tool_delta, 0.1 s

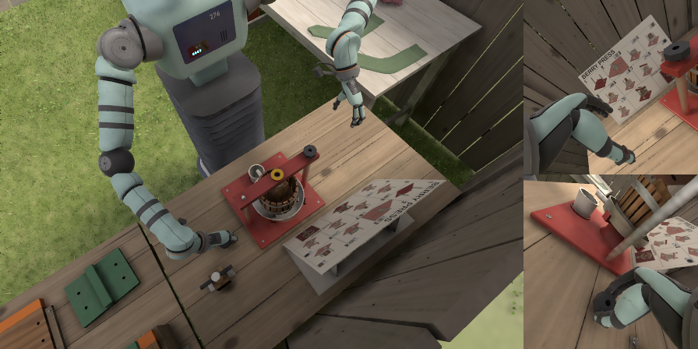R -175 940 206, 1 100 0, 96 0 27, 32, tips 13 16 104, 18 61 105, 3 61 105. L 217 709 536, -11 99 -8, -60 0 80, 69, tips 12 2 105, 18 -79 106, 3 -80 105. Base. Camera 966, -5 90 43, 100 5 0

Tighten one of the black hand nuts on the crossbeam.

R500500476500500497485t501516497i500489497m500494498 L535494481502497487490t500496500i500503500m500504500 B500500500
